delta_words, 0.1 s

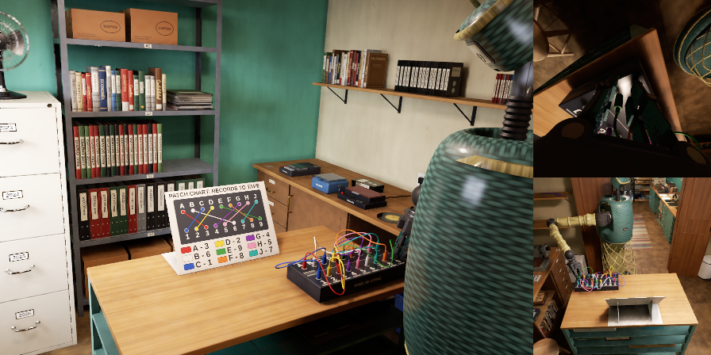R 531 671 1508, -23 97 5, -23 -1 -97, 24. Camera 1575, 1 26 97, 100 -5 0

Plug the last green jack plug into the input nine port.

R right 2 up 5 tipaway 0
